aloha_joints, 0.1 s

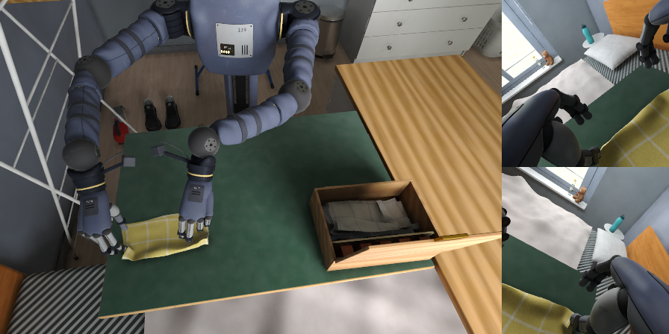R joints 87 33 -84 53 -97 47 -165, 776 -239 118, 10 16 -98, 98 14 12, 41, tips 14 19 125, 24 75 126, 6 75 126, -10 40 66, -22 39 59. L joints 81 -3 -71 50 40 -65 57, 738 -76 119, 13 -15 -98, -99 -1 -13, 42, tips 15 -18 124, 24 -75 126, 6 -75 125, -10 -40 66, -21 -39 59. Torso joints 578. Base. Camera 1030 91 799, -58 -2 -82, -4 100 0
[1.416, -0.051, -1.242, 0.868, 0.696, -1.129, 1.003, 0.43, 0.015, -0.018, 0.124, 0.024, -0.075, 0.126, 0.006, -0.075, 0.125, -0.010, -0.040, 0.066, -0.021, -0.039, 0.059, 1.520, 0.571, -1.470, 0.920, -1.685, 0.823, -2.879, 0.43, 0.014, 0.019, 0.125, 0.024, 0.075, 0.126, 0.006, 0.075, 0.126, -0.010, 0.040, 0.066, -0.022, 0.039, 0.059, 0.578, 0.000, 0.000, 0.000]

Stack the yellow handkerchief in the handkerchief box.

[1.416, -0.037, -1.336, 0.859, 0.746, -1.061, 1.037, 0.44, 0.015, -0.018, 0.124, 0.024, -0.075, 0.125, 0.006, -0.075, 0.125, -0.010, -0.041, 0.066, -0.021, -0.039, 0.059, 1.484, 0.555, -1.474, 0.895, -1.689, 0.785, -2.889, 0.43, 0.015, 0.019, 0.125, 0.024, 0.075, 0.125, 0.006, 0.075, 0.126, -0.010, 0.040, 0.065, -0.022, 0.039, 0.059, 0.578, 0.000, 0.000, 0.000]
